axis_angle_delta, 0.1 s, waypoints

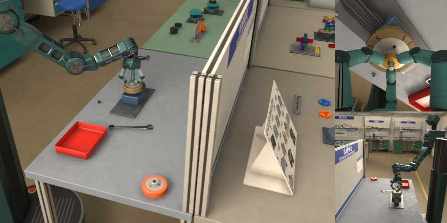R 546 271 118, 0 0 -100, 0 -100 0, 24, tips 0 -21 136, 18 10 136, -17 10 136. Base. Camera 714 -1416 1059, 1 83 -55, 100 0 2

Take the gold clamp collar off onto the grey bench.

position: 0.0 0.0 1.9; rotation: 0.59 -0.77 -0.25 0.8; gripper: 1.0; thumb: 0.0 0.2 -0.2; index: -0.5 -0.3 -0.3; middle: 0.4 -0.3 -0.3
base: 0.0 0.0 0.0
